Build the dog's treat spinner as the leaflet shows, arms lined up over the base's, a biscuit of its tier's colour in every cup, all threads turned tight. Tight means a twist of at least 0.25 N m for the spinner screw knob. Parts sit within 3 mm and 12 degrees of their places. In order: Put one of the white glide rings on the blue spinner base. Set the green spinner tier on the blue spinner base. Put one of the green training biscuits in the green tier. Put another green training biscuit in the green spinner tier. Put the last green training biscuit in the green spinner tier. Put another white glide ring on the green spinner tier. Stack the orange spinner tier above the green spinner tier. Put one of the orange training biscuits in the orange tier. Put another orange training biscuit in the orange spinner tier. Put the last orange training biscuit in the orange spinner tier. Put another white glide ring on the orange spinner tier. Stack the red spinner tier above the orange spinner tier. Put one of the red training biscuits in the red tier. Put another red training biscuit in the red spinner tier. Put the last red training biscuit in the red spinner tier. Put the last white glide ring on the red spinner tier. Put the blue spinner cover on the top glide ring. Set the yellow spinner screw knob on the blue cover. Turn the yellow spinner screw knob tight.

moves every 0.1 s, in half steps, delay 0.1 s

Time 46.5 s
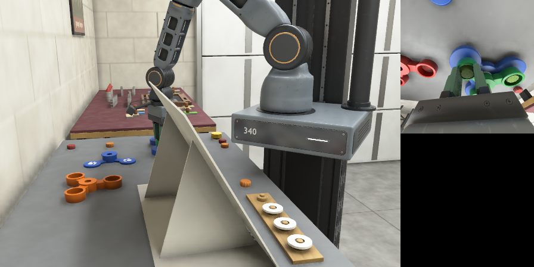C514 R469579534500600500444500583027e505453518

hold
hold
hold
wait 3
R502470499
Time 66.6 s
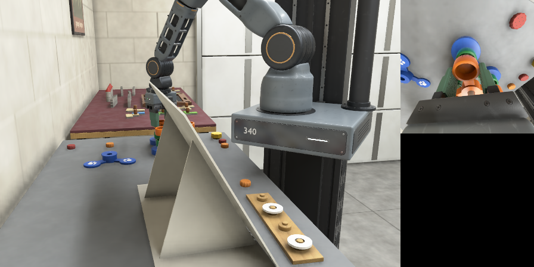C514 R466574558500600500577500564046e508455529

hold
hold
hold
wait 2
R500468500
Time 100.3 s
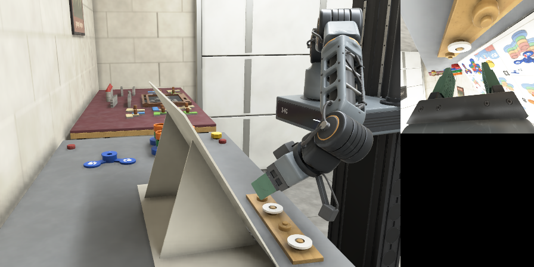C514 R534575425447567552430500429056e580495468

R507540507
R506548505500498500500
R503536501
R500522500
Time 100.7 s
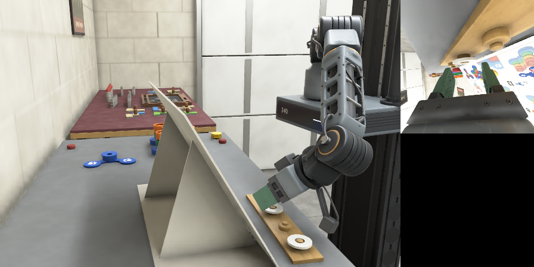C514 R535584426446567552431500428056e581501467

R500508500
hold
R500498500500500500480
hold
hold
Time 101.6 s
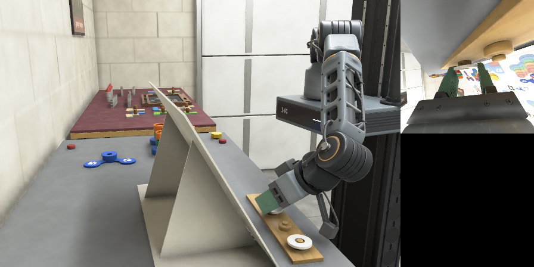C514 R535585426446567552431500428041e581502467

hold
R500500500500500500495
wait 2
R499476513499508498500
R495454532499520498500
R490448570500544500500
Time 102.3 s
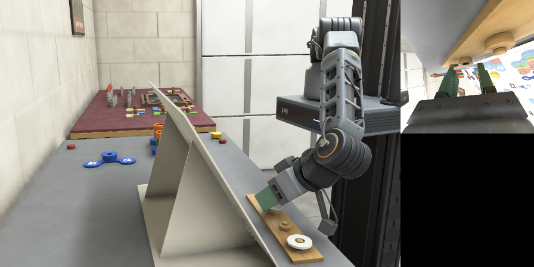C514 R535581428449567553428500431041e580500468

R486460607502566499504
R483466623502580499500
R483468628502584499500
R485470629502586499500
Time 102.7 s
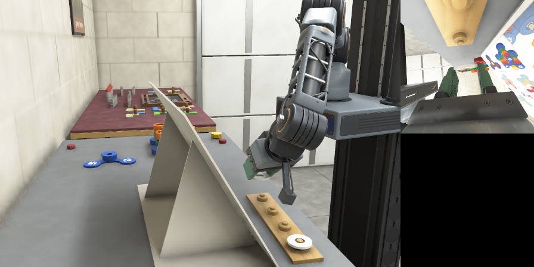C514 R532572452484567572402500478041e568484475

R485472627500586500500
R483470623500586500500
R479470621501586497500
R476470613501584497500
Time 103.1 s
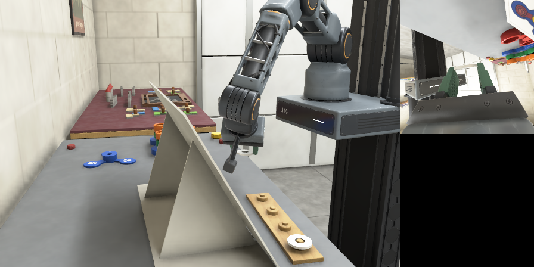C514 R528566477528567568407500538041e554473489

R471472607502582499500
R470474594500572500500
R469478582500564500500
R466478574500562500500
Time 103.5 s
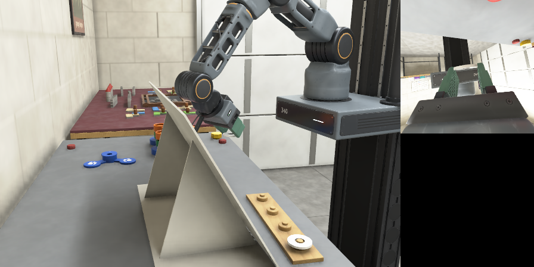C514 R522561497559567544440501580041e543467507

R463478574502562499500
R455474582502570499500
R445472589500578500500
R435472593500582500500
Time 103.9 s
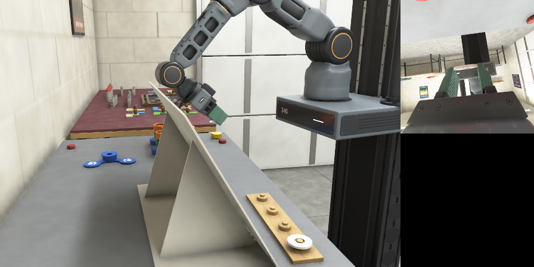C514 R514556511573566516479500598041e538465520

R430472592500582500500
R423470589500582500500
R419470587500582500500
R419472587500582500500
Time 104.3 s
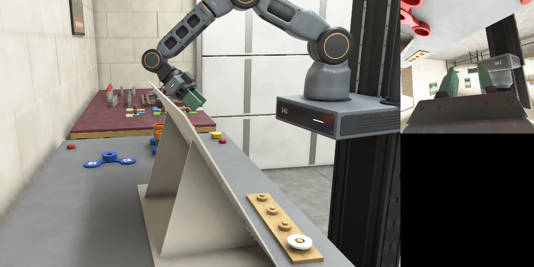C514 R496549532567566466545500589041e533467546

R419474587501582502500
R415482588501582502500
R420494582500576500500
R444520556500554500500
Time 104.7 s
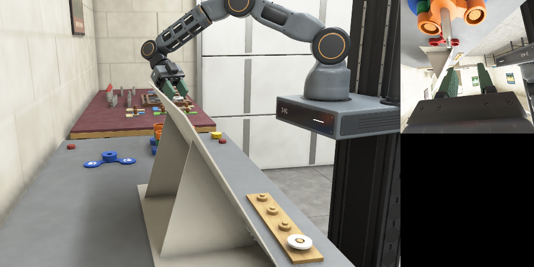C514 R481545548542567438583500556041e533471559

R469540529501530502500
R488534508
hold
R500502500500500500500
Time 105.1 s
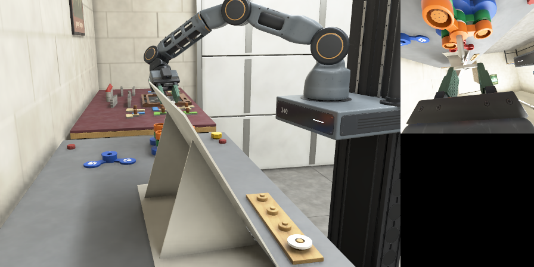C514 R475551554529567431592500538041e532477566

hold
hold
hold
hold
R502506474
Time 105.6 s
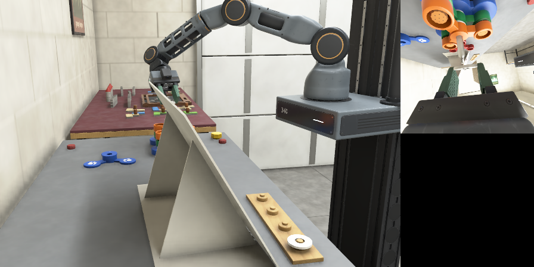C514 R475551554529567431592500538041e532477566

R505512451
R507522449
R503530466
R500532486498500501500
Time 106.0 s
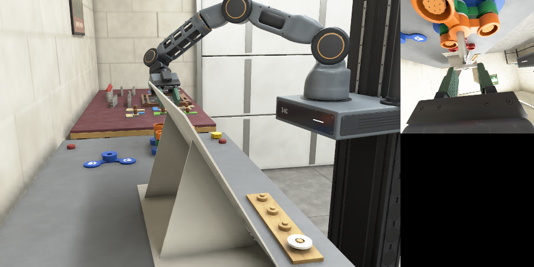C514 R475553547529567431592499538041e531476562

R499530496
R500540500
R500550500
R499552498
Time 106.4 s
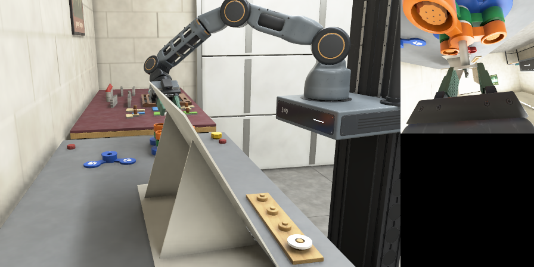C514 R476560545528567431592500538041e530479562

R499542498501500502510
R499526498501500502506
hold
hold
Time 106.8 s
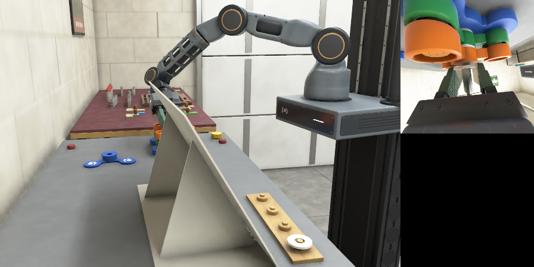C514 R476569545529567431592500538045e528485562

hold
hold
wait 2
R501474497503502501500
R504450488508502502517
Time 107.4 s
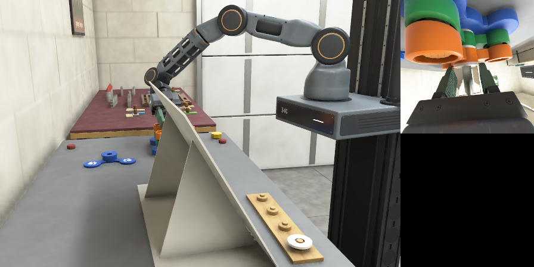C514 R476569545528567431592500538047e528485562

R509444457523504509500
R517460423539508514500
R521482400551510518500
R525502395558512518500
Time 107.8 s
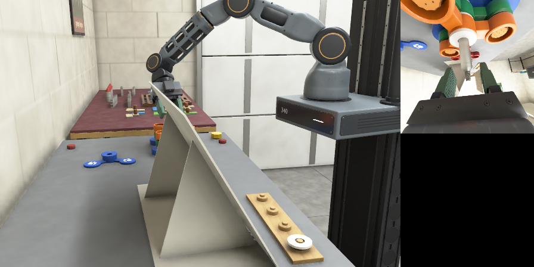C514 R477560537522578442594500535055e533468555

R524516394561512519500
R520522399558512518500
R519536412550510517500
R516548431540510512500
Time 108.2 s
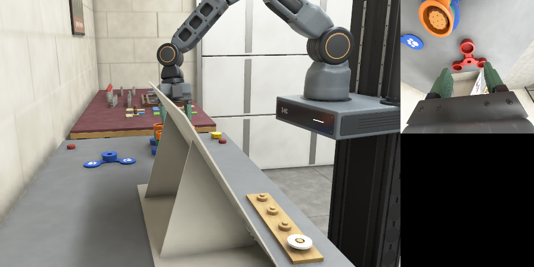C514 R483562515507597479596499527064e541455535

R509550457526506506500
R503546476514504503500
R502542492506502501500
R501538497
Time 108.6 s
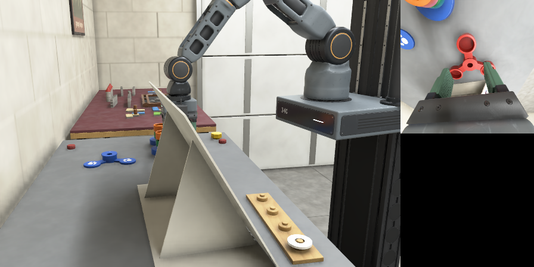C514 R485573504501600499597499522064e540461523

R502522499
R500508500
R500500500
hold
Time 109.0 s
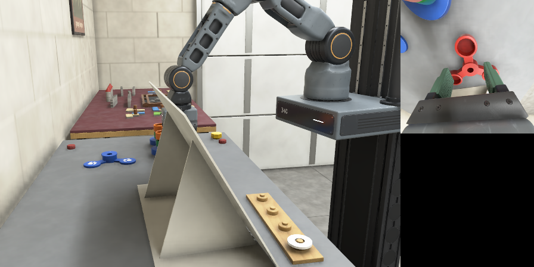C514 R485577504501600500597499522064e539463522

hold
R499514513501500502500
R498530526
R500542532
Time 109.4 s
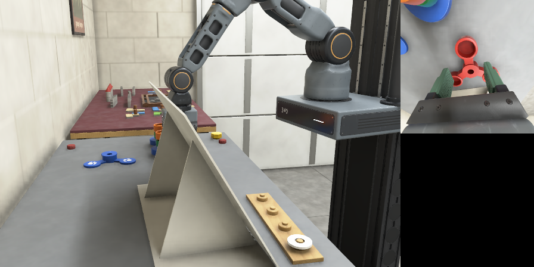C514 R485580506500600500597500522064e537464523

R498544526
R500540514
R499532506
R500518500
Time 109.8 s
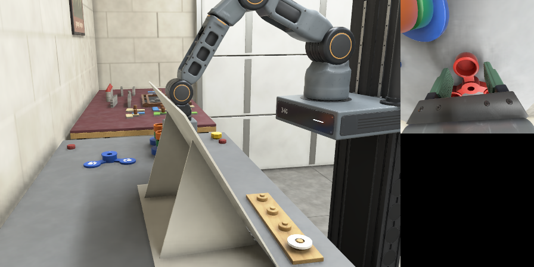C514 R485588510500600500597500522064e535469524

R500506500
hold
R501500502500500500475
hold
R500500500
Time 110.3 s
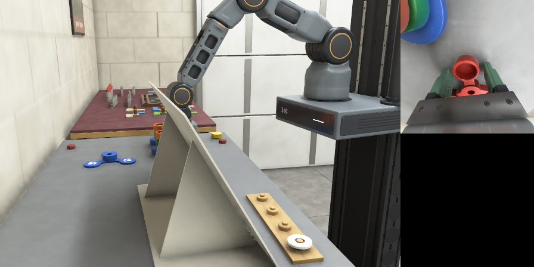C514 R485589510500600500597500522063e534470524

hold
hold
hold
hold
